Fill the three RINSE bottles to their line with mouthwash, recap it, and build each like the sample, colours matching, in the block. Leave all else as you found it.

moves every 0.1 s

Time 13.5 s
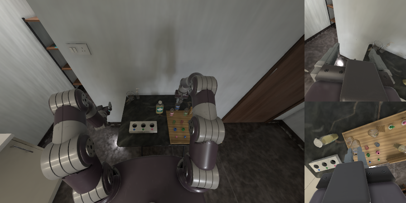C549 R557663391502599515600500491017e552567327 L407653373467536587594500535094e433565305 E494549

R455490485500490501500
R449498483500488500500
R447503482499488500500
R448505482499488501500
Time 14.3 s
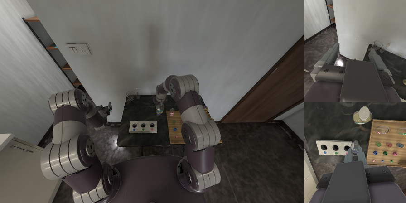C549 R514666377496599515596500526017e531562320 L407653373467536587594500535094e433565305 E494549

R447507482500487501500
R448508482500487501500
R448508482500487501500
R448507482500487501500
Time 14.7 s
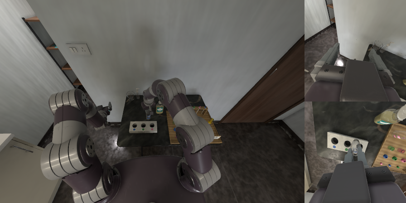C549 R491670370494599514590500544017e519564318 L407653373467536587594500535094e433565305 E494549

R448507481500487501500
R448508481500487501500
R449509482500487501500
R453511484500488501500
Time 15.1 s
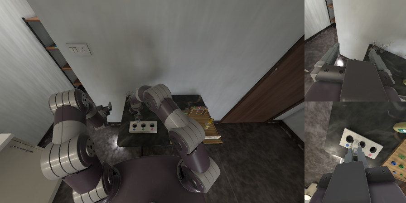C549 R469674363491599512580500560017e507570315 L407653373467536587594500535094e433565305 E494549

R469517489500492501500
R487522494500496501500
R497515497
R500505499
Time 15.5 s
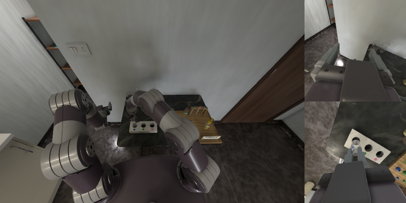C549 R463681361490599511576500565017e502576316 L408653373467536587594500535094e434565304 E494549

hold
R501499499
hold
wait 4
R502499499
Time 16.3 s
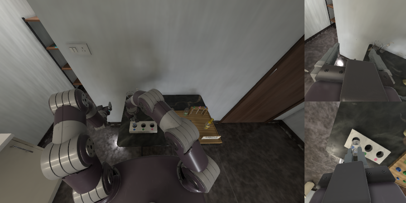C549 R463681361490599511576500565017e502577316 L407653373467536587594500535094e433565305 E494549

hold
hold
hold
R501504500
R501510501501500501500
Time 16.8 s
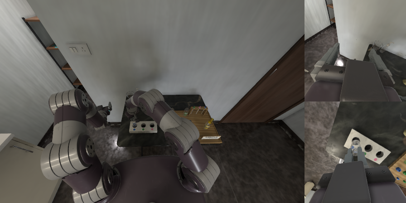C549 R463682361490599511576500565017e502577316 L407653373467536587594500535094e433565305 E494549

R501512501
R501512500
R501513500
R501514499
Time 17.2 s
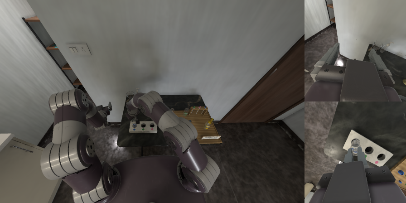C549 R463688362489599512576500565017e501581318 L407653373467536587594500535094e433565305 E494549

R501515499
R501514499
R501508499
hold
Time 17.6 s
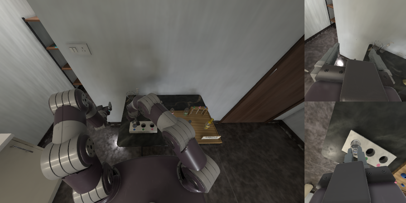C549 R463693362489599512576500565017e500585319 L407653373467536587594500535094e433565305 E494549

hold
hold
R502502499500500500525
hold
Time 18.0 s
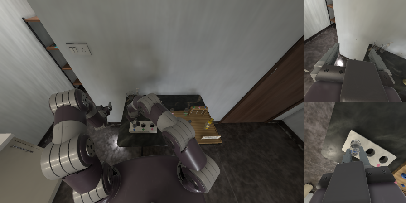C549 R463694362489599512576500565040e500585319 L407653373467536587594500535094e433565305 E494549

R501501499
R500498499500500500500
R501496499
R502485499
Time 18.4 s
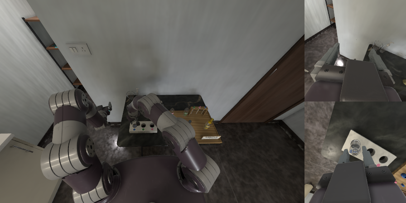C549 R464693362490599512576500565042e500585319 L408653373467536587594500535094e434565305 E494549

R506475500500501500500
R519477505500504500500
R534486509500508500500
R544494512500510500500
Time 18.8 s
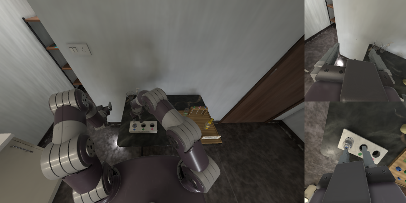C549 R473685365490599513581500558042e505577319 L408653373468536587594500535094e434565305 E494549

R549498513500511499500
R551499513500512499500
R551499513500512499500
R551500512500512499500
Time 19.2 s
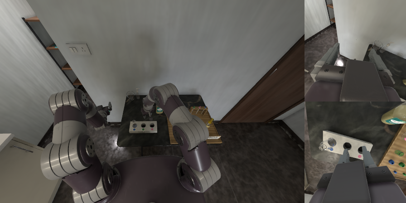C549 R495685370493599514590500543042e516574322 L407653373467536587594500535094e433565305 E494549

R551500513500512500500
R551500514500511500500
R551500513500511499500
R551499513500512499500
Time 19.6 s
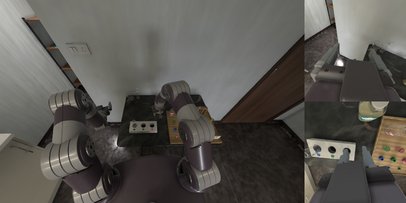C549 R516685376495599515596501527042e528573326 L407653373467536587594500535094e433565304 E494549

R551499513500512499500
R551500513500512499500
R551500513500512499500
R551500513500512499500
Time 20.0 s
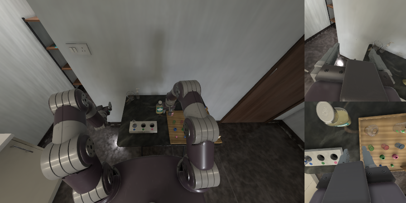C549 R535685381498599515599500512042e540574329 L407653373467536587594500535094e433565305 E494549

R550499513500512499500
R550499513500512499500
R551500513501512499500
R551500513501511499500 L500499499
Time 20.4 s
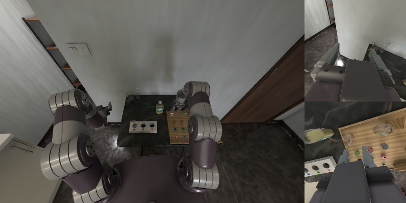C549 R559685387501599515600500492042e552577332 L407653373467536587594500535094e433565304 E494549

R550499513500511499500
R550499513500512500500
R549499513501512500500
R542500511501510499500
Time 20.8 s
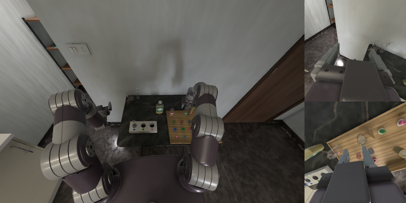C549 R580685393503599514597501475042e563583333 L407653373467536587594500535094e433565304 E494549

R532500508500507499500
R517499504500504499500
R505499501
hold
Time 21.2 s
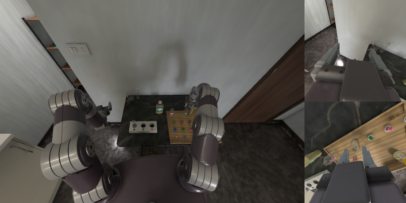C549 R587686395504599514595500470042e567586334 L407653373467536587594500535094e433565304 E494549

hold
hold
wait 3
R499499499
R498499499
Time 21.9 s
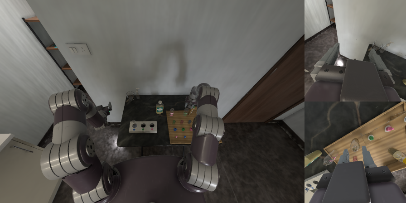C549 R586686395505599514596500470042e567586334 L407653373467536587594500535094e433565304 E494549

hold
hold
hold
R499508499
R498516499
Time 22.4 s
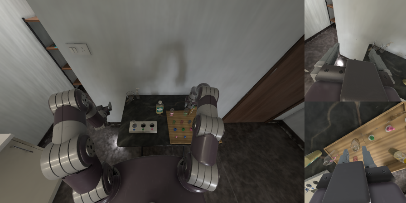C549 R586687395505599514596500470042e567587335 L407653373467536587594500535094e433565305 E494549

R498519500
R499516500
R500509499501500500500
hold
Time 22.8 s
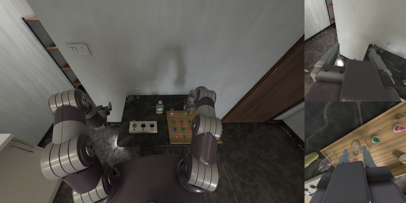C549 R586694395505599514596500470042e567593336 L407653373467536587594500535094e433565304 E494549

hold
R499498498500500500460
R499499499500500500460
R500499499500500500463
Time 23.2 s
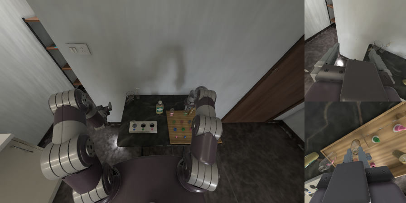C549 R586694395505599514596500470018e567592336 L407653373467536587594500535094e433565304 E494549

hold
hold
hold
R499484499
R496468498500499500500
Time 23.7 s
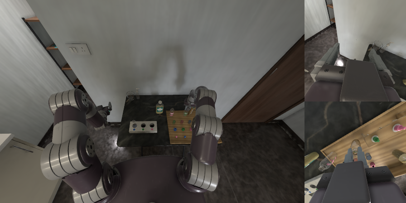C549 R586692395505599515596500470017e567590335 L407653373467536587594500535094e433565304 E494549

R485460494500497500500
R473460490500495500500
R465460488499493500500
R461461487499492501500
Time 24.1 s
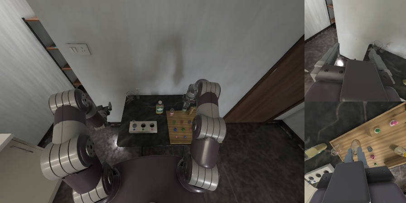C549 R576675392504599515597500477017e561575330 L407653373467536587594500535094e433565305 E494549

R460465486499492501500
R459469486499491501500
R455479485499490500500
R451490483500489500500
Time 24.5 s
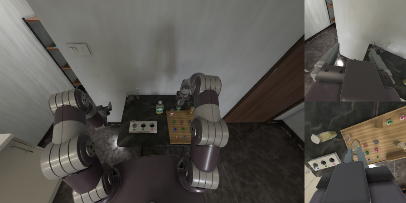C549 R558662386502599515600499490017e551563323 L407653373467536587594500535094e433565305 E494549

R448498482500488501500
R448503483500487501500
R448507483499487501500
R448509482499486501500
